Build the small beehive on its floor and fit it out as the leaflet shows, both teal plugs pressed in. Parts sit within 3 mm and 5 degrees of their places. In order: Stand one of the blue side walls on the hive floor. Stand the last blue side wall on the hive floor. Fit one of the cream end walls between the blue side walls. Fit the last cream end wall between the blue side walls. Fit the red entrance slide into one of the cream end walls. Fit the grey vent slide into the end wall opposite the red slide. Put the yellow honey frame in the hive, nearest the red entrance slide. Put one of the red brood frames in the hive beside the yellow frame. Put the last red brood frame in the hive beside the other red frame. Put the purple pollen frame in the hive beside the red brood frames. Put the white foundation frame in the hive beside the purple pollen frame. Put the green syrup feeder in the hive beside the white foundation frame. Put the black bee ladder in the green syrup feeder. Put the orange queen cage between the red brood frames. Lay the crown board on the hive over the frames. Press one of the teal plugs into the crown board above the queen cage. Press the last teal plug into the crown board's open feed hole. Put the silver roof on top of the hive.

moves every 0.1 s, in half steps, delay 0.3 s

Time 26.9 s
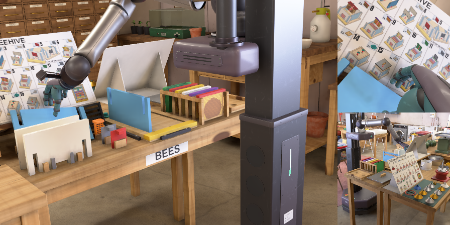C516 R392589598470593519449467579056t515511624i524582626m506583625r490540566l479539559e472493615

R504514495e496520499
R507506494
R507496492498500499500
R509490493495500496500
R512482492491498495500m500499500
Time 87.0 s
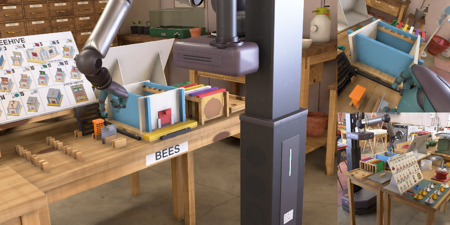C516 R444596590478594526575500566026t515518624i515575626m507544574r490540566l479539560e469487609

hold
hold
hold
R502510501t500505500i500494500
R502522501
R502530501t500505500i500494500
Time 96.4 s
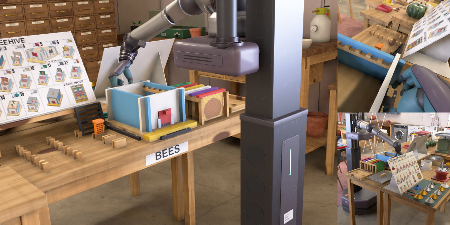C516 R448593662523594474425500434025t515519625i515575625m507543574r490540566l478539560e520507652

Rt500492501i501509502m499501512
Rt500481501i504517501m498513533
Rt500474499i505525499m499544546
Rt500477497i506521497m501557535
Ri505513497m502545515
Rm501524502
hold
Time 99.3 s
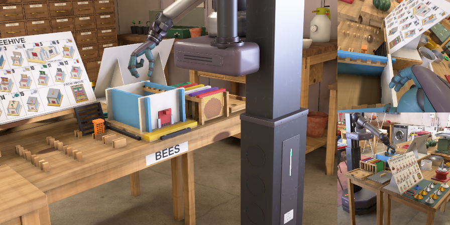C516 R471576665504597478401500483034t515522624i524571625m506571625r490540566l478539560e560477649

R598504507516566497500t501505499i500498500m500496499r500500499l500500499
R599504509515566495500t500501500i500501500m500500501r500500501l500500501
R597504508515566495500t500506499i500498500m500498500r500500499l500500499
R595506508514566492500t500498501i500501501m500501501r500500501l500500501
R595510508514566492500
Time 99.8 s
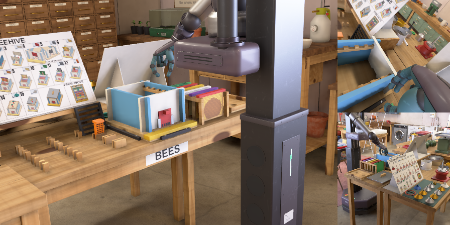C516 R492577667496599488405500530027t515527624i524568625m506569625r490540565l479539559e576464638

R589528507512560492500t500496501i500501500
R576546507512552492500
R552556504507536494500
R527554502504520495500
R511536500
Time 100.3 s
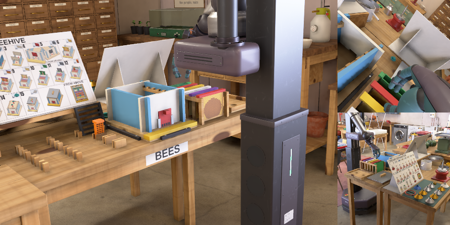C516 R510581670498600498427500569029t515525624i524569625m506570626r490540566l478539560e576456632

hold
hold
hold
hold
hold
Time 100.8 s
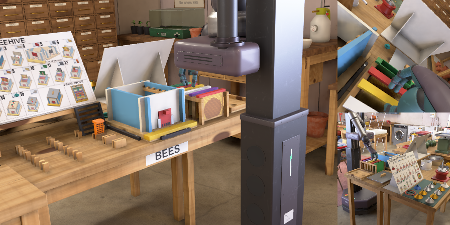C516 R514589670500600500434500575030t515525624i524569625m506570626r490540566l478539560e574460636

hold
hold
R499500497
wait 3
R503506499t500506500i500496500m500494500
R503514497501500503500
R505520498t500505500i500495500m500494500
R503518497t500504500i500495500m500494500
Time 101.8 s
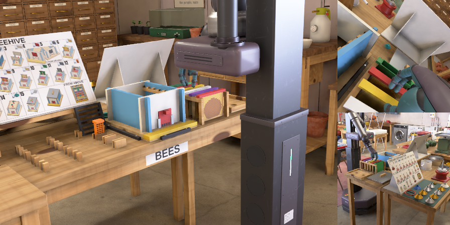C516 R514589670500600500434500575027t515526624i524568625m506568626r490540566l478539560e574460636

R501512498t500501500i500495500m500494500
Rt500499500i500495500m500494500
Ri500495500m500500499
R501504496i500495500
Rt500507499i500499500m500497499r500500499l500500499
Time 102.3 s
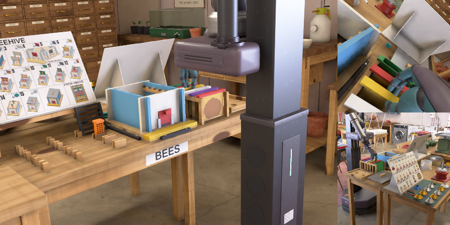C516 R514592670499600501434499575016t515529625i524560625m507560626r490540566l478539560e576464638

Rt501514496i499497498m499494498r500500497l501500498
Rt502520494i498494497m499491497l501500497
Rt502519494i498492497m499491497r500500497
R501486498r500500497l501500497
R501456498r500500497
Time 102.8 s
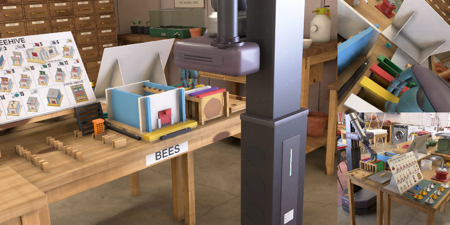C516 R514592670499600501434499575013t515530624i523559625m506559625r490540564l479539558e576464638

R501416498m500491496r500500497l500500498
R501382498r500500497l500500498
R498364495
R495358492r500501497l500501498
R478368479
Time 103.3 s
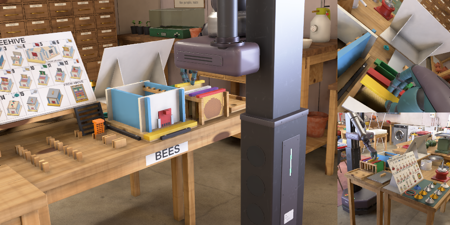C516 R514582671499600500434499575013t515531624i523559625m506558626r490540560l479539554e575454631

R453386461
R424418440t501518494r499501499l500501499
R402448425
R393474415
R390486410r500502499l500501499
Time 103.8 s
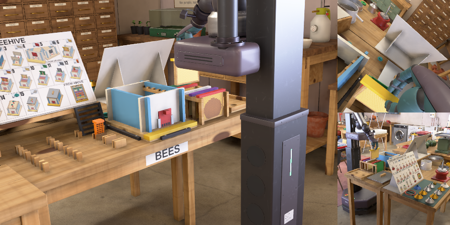C516 R508556666499600501434499575013t515531624i523559625m507558626r490541557l478541552e566433612

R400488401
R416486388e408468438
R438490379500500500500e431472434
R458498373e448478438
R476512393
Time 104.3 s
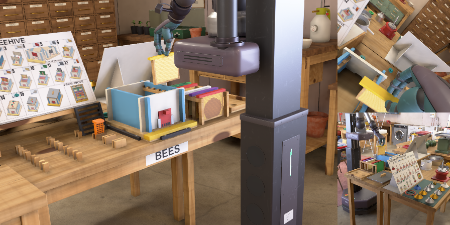C516 R486552647499600500434499575013t515531624i523559625m507558626r490543556l478542551e543424602

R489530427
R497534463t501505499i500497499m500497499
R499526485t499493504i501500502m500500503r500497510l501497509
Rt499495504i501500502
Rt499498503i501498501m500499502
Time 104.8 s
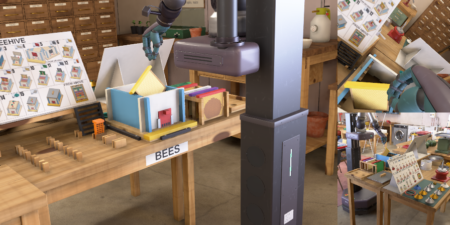C516 R480555627499600500434499575000t516543621i522553624m506551623r490543556l478542551e534423597

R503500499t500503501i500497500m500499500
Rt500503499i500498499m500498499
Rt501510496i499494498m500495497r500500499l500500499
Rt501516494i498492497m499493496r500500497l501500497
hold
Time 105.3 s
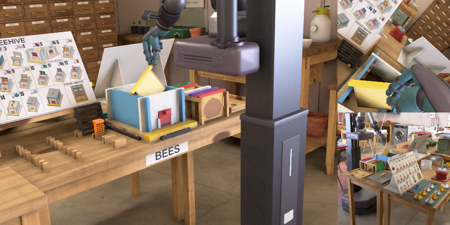C516 R480557627499600500434499575000t515540625i524551625m506551625r490540566l479539560e533424599

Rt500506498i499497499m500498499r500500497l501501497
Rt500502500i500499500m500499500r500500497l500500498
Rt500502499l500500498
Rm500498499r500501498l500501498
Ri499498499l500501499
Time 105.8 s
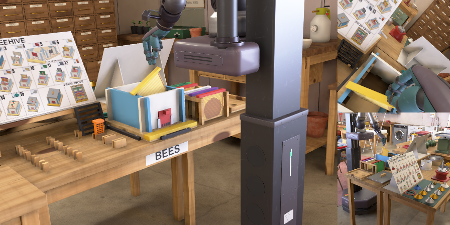C516 R480557627499600500434500575000t515542624i524551625m506550625r490540561l479540556e533424599

Rr500501500
R500502496503500499500t500502500i500500499m500501500r500500501l500500501
R493504491510500495500t500493501i501510502m500510501r500500502l501499502
R487510484519500490500t500483501i501516501m500515501l500499504
R478514479527500484500t500481500i500518500m500518500r500500502l500499504
R476518474533500480500i499514499m500514499r500500502
R472520472536500477500i499507499r500500502
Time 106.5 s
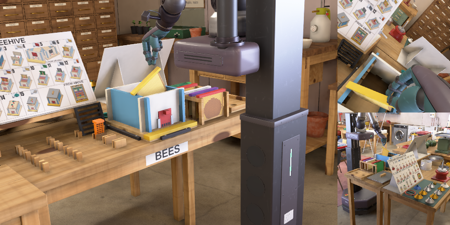C516 R480558626501600503434498575003t515538625i524556626m506556625r490541561l479540556e530425599

R474522471539500476500m500503500r500500502
R474524471539500476500r500500502
R476524472536500477500
R477526475536500479500r500499501
R484528481530500481500
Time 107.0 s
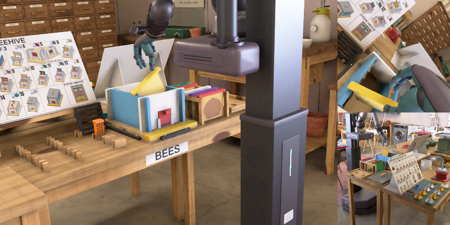C516 R474561622515595526433490573035t515522624i523572625m506572625r490541564l478539559e509431599

R493530491522500487500
R500526500514500492500
R503516503508500496500
hold
hold
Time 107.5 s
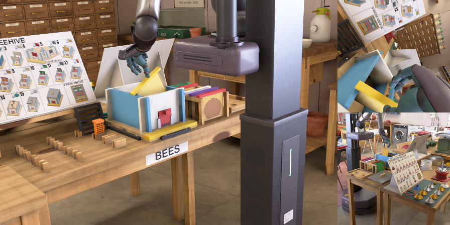C516 R471567619527585546431484571036t515521624i523572625m506572625r490540566l478539559e491442597

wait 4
R504498501
hold
hold
R509510505t500505500i500496500m500495500
R513518511
R514524514500502500500t500505500i500496500m500495500
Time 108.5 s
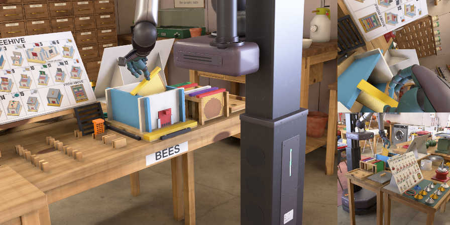C516 R471568620528583548431483570036t515521624i523572625m506572625r490540566l478539559e489444597

R512524513t500504500i500496500m500495500
R509516510t500504500i500496500m500495500
R507508505500500500500t500504500i500496500m500495500
Rt500504500i500496500m500495500
Rt500504500i500496500m500495500
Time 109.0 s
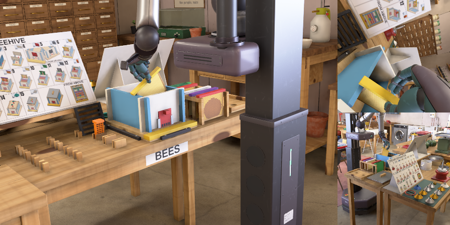C516 R473573622528583548432483571021t515529624i523565625m506564625r490540566l478539559e487447600

Rt500499500i500496500m500500499
Ri500496500m500501499
Rt500505499i500499500m500498499
Rt501513497i500498499m500494499r500501499l501500499
Rt502518495i499495498m500491498r500500497l501500497
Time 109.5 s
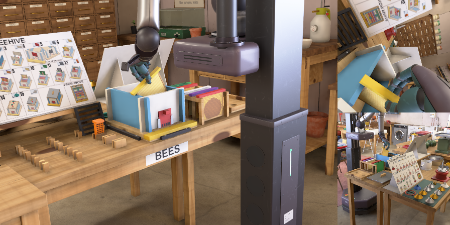C516 R473573622528583548431483571017t515529625i523560626m506561625r490540566l478539559e486448600

Rt502518494i499492497m499490496
R503494499r500500497l501500497
R501486498r500500497
R503474499494500504500r500500497l500500498
R506466502486500510500r500500497l500500498
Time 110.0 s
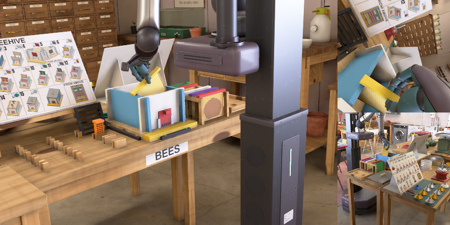C516 R473573622528583548431483571013t515532624i524560625m506560625r490540562l479539556e487448600

R512460509477502515500
R519458513470502519500r500501498l500501498
R522458517464502521500
R523458517464500523500
R527462519461500524500m500490496r499501498l500501499
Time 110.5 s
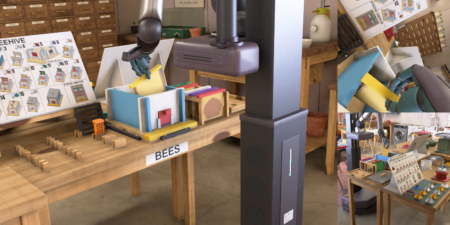C516 R474567623523590538433486573013t516532624i524560625m506560625r491540559l479540553e498438600

R529466519461500524500
R530470517464498521500
R528474517470498519500t501517494r500502499l500501499
R523480513476498512500
R516488508482500508500
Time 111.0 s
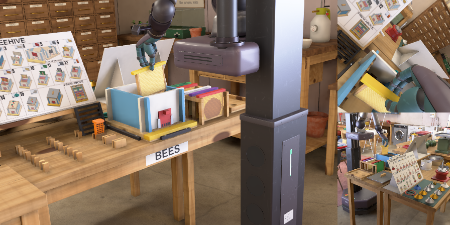C516 R478560626507599512434495575013t516532624i524560625m507560626r490541556l478541551e522426599

R509492503490500505500
hold
hold
hold
hold
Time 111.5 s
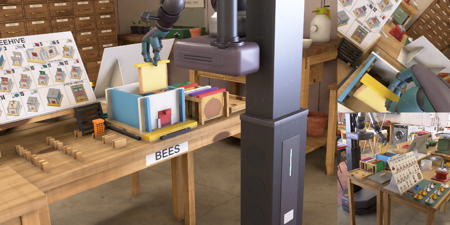C516 R480558627501600500434500575013t516532624i524560625m507560626r490543556l478542550e531424598

R504508500504498501500
R503518497507494503500
R503534497
R501548496
R501568498e467564601
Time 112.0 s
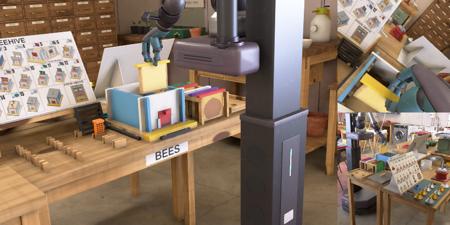C516 R480559627500600502433499574013t516532624i524560625m507560626r490543556l478542550e531425601

R503584499
R502590501t500517495m499489495
R503586499
R503570497
R504552495
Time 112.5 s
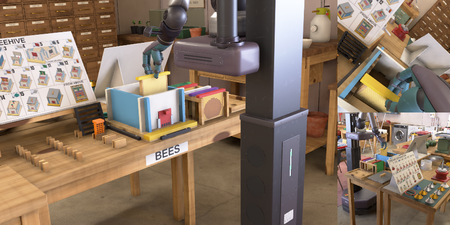C516 R480573627500600503432497573013t516532624i524560625m507560626r490543556l478542550e524438620

R504538495
R503528497
R503518499
hold
hold
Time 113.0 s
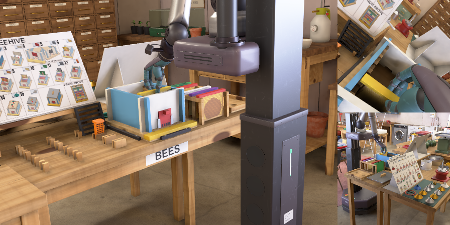C516 R481585626500600503432497573013t515532625i524560625m506559625r490543556l478542550e518451632

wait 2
Rt500509498i499496499m500495498
Rt500499500i500499500m500499500
Rt500498500i500502500m500502500
Rt500497500i500504500m500504500
Rt500496500i500506500m500507500r500499502l500499501
Rt500498500i500504500m500505500r500497503l501498505
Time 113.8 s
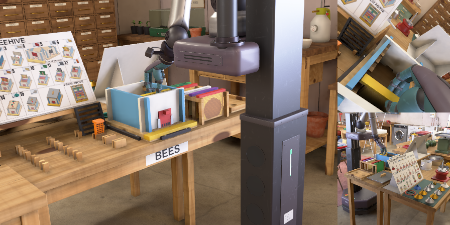C516 R481586626500600503432497573015t515530625i524560625m506560626r490543556l478542550e518453633

Rr500498506l500499504
Rr500499504l501498504
Rl501499504
Rr500500502l501499504
R500498500497500497500r500500502l500500503
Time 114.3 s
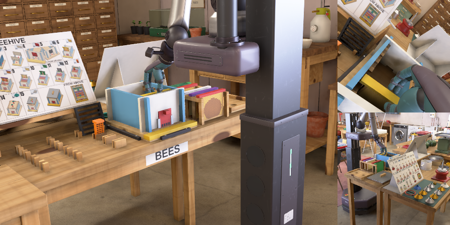C516 R481586626500600503432497573025t515527625i524566625m506567626r490540560l478540555e518453633

R500496500492502493500r500500502
R499494504484502486500r500500502
R499492504473504479500r500500502
R496490505467504473500r500500502
R495490502462504471500
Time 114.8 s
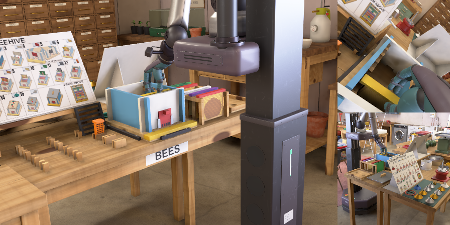C516 R481586626502600501432501574025t515527625i524566625m506567626r490540564l479539559e518450630

R495492502462502469500
R493492502462500471500
R489490500467500475500
R492488499473500479500
R501490496482500485500
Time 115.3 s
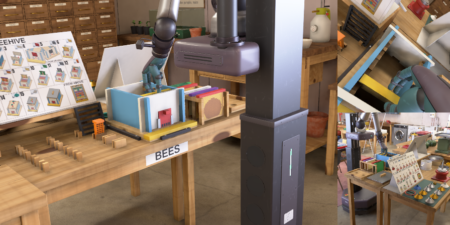C516 R481585626522595477438532571025t515527625i524566625m506567626r490540566l479539559e505441613

R512494490
R518498485
R520500482
R516500485
hold
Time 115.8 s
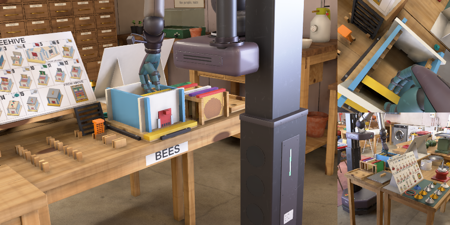C516 R481583625533587463442549565025t515527625i524566625m506567626r490540566l479539559e492442599

hold
hold
hold
R503498499
hold
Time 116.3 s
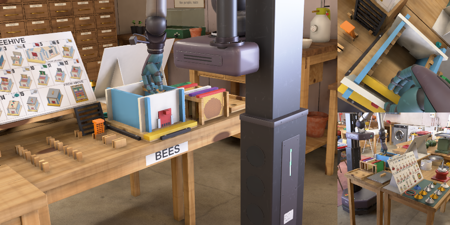C516 R483583623533587463443550565025t515527625i524566625m506567626r490540566l479539559e493441599

hold
hold
hold
hold
hold
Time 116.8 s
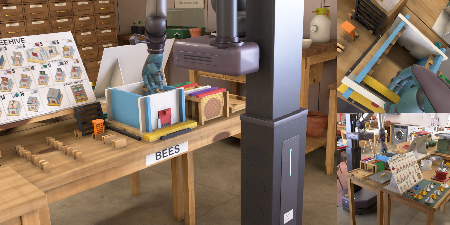C516 R483583623533587463442550565025t515527625i524566625m506567626r490540566l479539559e493441599

hold
hold
hold
R510480514503500503500t500498499i500503500m500503499
R518462532506500507500
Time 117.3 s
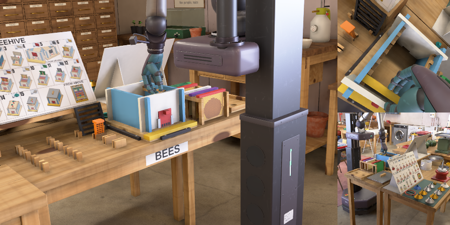C516 R483583623533587463442550565025t515527625i524566625m506567626r490540566l479539559e493441599

R534456564513500511500t500498500m500502500
R546464588517500517500
R553476603521500518500
R555480606523500519500
R551482604523500519500
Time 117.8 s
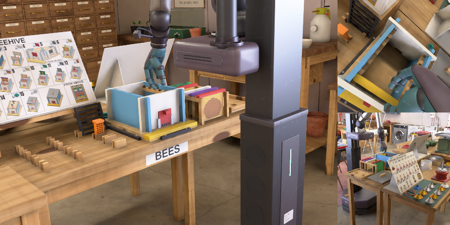C516 R487578631528590468440543567030t515525624i524569625m507570625r490540566l479539559e503436603

R552480602523500519500
R553482605522502521500
R556482608524502522500
R557492611524502522500
R556510608524502522500
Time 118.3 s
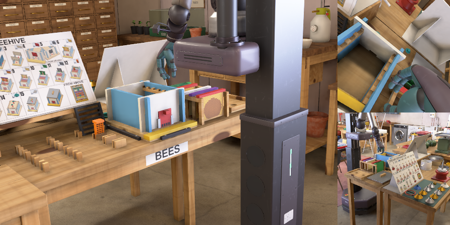C516 R497574653516597482435524572030t515524625i524569625m507569625r490540566l479539559e534436621

R548536595521502518500
R537564572516502514500
R524576545511500511500
R511570521
R505552508
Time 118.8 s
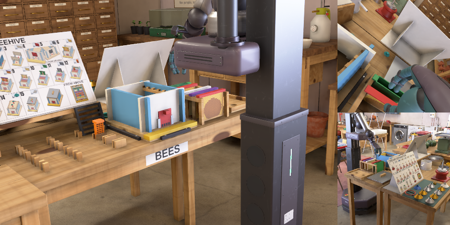C516 R506578675503600497434504575030t515524625i524569625m507569625r490540566l479539559e566451633

R502528501
hold
hold
hold
hold
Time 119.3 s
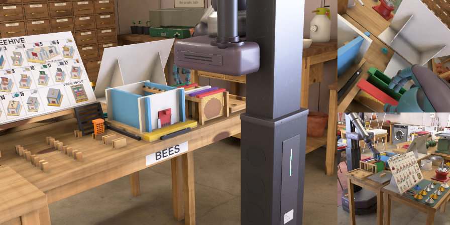C516 R508589678500600499434500575030t515524625i524569625m507569625r490540566l479539559e574464639

hold
R500498496
hold
hold
R500498496
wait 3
R501508498502500501500t500506500i500496500m500495500
R501516498
R503522499t500506500i500495500m500495500
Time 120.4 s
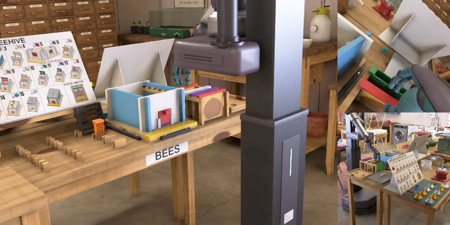C516 R507589678500600500434500575030t515524625i524569625m507569625r490540566l479539559e574464639

R503520499t500505500i500495500m500495500
Rt499500500i500495500m500495500
R501508498i500495500m500501500
Rt500499499i500495500
Ri500497500
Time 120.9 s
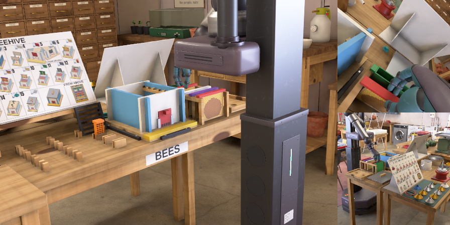C516 R508592678499600500434499575016t515530625i524562625m506561625r490540566l479539559e576468640

Rt501509498i499498499m500499500r500500499
Rt501516496i499496498m500496500r500500497l501500498
Rt502520494i498493497m499494498
Rr500500497l501500497
R499488497r500500497
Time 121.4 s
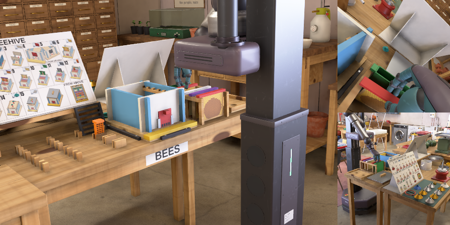C516 R508592678499600501434499575014t515531624i524559625m506559624r490540565l479539559e576469640

R501460498i499492497r500500497l501500497
R501424498t501517495m500494498r500500497
R501392498r500500497l500500498
R500374496
R496366492m500493497r499501498l500501498
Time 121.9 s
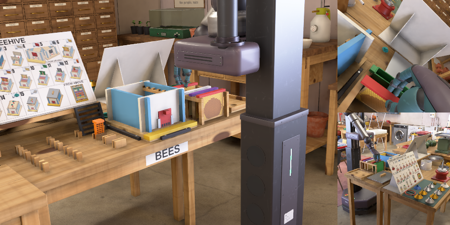C516 R508587678500600500434499575013t515532624i523560625m506560624r491540560l480539555e575463638

R487374478
R472390453
R457412426r500501499l500501499
R443434406
R437450395
